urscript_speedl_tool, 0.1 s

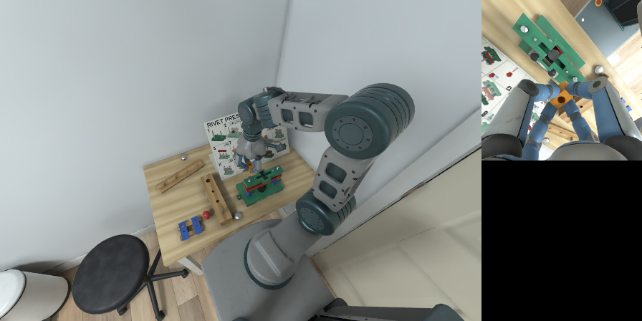R 38 578 432, 0 100 0, -89 0 -45, 15, tips 0 -17 157, 24 0 157, 0 16 157, -24 0 157. Base. Head -28 52. Camera 793, 0 79 62, 100 0 0

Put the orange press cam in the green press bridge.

speedl(in_tool([0.078, -0.157, 0.052, 0.00, 0.00, 0.00]), a=5)
rq_move(255)
set_thumb([0.000, 0.000, 0.000])
set_index([0.000, 0.000, 0.000])
set_middle([0.000, 0.000, 0.000])
set_ring([0.000, 0.000, 0.000])
set_base([0.000, 0.000, 0.00])
set_head([0.00, 0.00])
